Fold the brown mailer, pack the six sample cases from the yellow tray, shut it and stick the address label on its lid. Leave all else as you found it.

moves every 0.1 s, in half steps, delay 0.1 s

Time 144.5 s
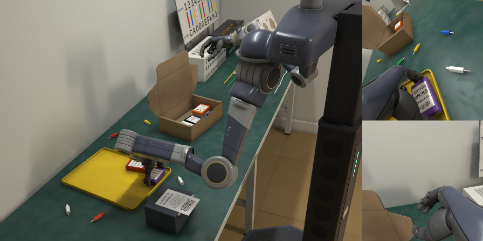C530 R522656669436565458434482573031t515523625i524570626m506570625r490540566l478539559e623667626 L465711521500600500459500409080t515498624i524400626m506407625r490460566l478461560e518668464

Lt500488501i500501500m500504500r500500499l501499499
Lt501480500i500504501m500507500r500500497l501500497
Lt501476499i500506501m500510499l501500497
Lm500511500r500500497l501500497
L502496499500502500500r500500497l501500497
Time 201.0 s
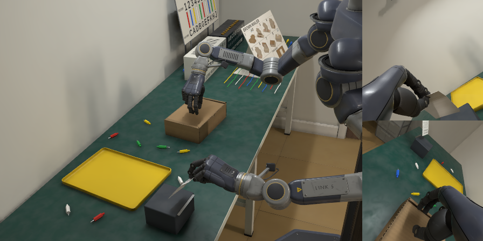C530 R507683593500600500454500411031t515524625i524570626m506570625r490540566l479539560e587658618 L500667463430559540551581471000t514460623i523452625m506448625r490457556l478458551e621646411

R514500569500516500500 L492500579500502500500
R518500580500520500500 L490500593
R520500588500522500500 L490500599
R519500592500522500500 L491502603
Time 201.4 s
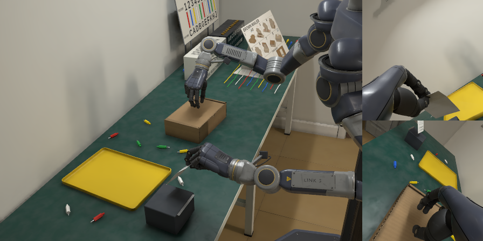C530 R510684607500600500444500417031t515524625i524570626m506570625r490540566l479539560e592659620 L498667480430559541551581471000t514460623i523451625m507448625r490457556l478458551e615655416

R519498592500522500500 L491500603500502500500
R521498590502520499500e520486525 L490500601
R519498586502520499500 L493500602
R517498576500518500500 L497502601
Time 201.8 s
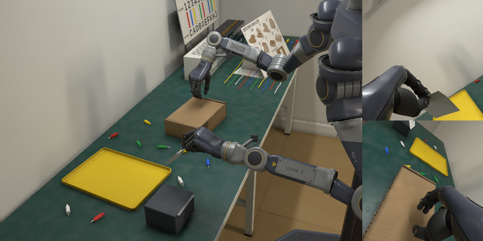C530 R514684628500600500431500428031t515524625i524570626m506570625r490540566l479539560e597657625 L495668503431559541551581470000t514460623i523451625m507448625r490457556l478458551e606668428

R515498564500516500500 L499502601
R512498547502512499500 L501502602e479540592
R507498531502508499500 L505502601502500499500
R505498515 L507502600504500499500t504482493i499506498
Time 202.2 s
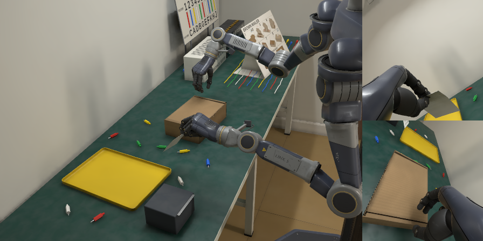C530 R517684642500600500422500437031t515524625i524570626m506570625r490540566l479539560e600655628 L495668526431559541551581470000t514460623i523451625m507448625r490457556l478458551e600679447

R503498503 L509502602
L513502600502498499500
L517502599504496499500
L521502598504496499500
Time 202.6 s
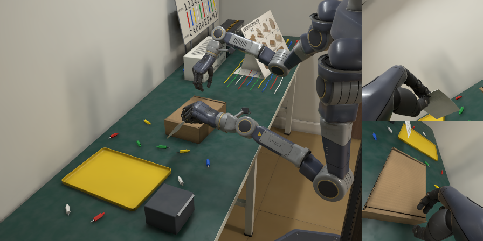C530 R518684645501600500422500438031t515524625i524570626m506570625r490540566l479539560e600654628 L496669549431559542552581472000t515460623i525451625m507448625r490457556l478458551e600683469

L523502598504496499500
L523502598504496499500e514484590
L525504599504496499500
L525504599503496497500
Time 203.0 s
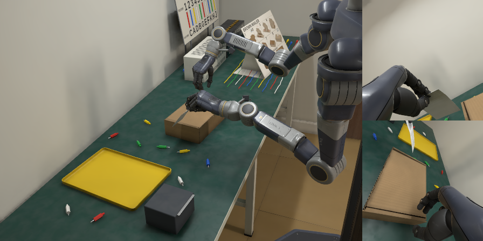C530 R518684645501600500422500438031t515524625i524570626m506570625r490540566l479539560e600654628 L501670571430559541554581476000t515460623i525450626m507448625r490457556l478458551e602681488

L525502597503496497500
L524502595504496499500
L524500595504496499500
L522500589504496499500
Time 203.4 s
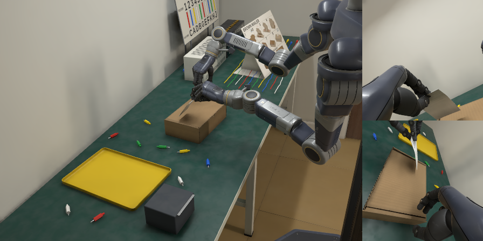C530 R518684645501600500422500438031t515524625i524570626m506570625r490540566l479539560e600654628 L506671594430559541556580480000t515460623i525450626m507448625r490457556l478458551e602675504

L522500581e485462561
L517500564502498499500
L514500546
L508500521
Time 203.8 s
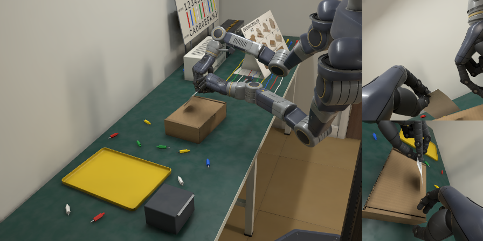C530 R518684645501600500422500438031t515524625i524570626m506570625r490540566l479539560e600654628 L511671612429559540557580483000t515460623i525450626m507448625r490457556l478458551e598668517

L503498503
hold
hold
hold
